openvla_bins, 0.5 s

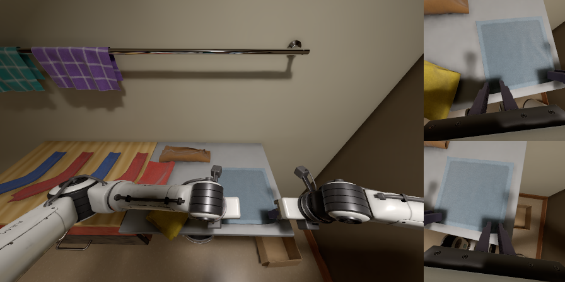R 219 255 487, -14 54 83, 99 8 11, 19. L 27 254 488, 14 54 83, 99 -7 -12, 30. Base. Head 0 42. Camera 1303, 0 -74 -67

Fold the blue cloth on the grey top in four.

134 121 122 128 128 128 66 123 121 123 128 128 128 63 128 128 128 128 128
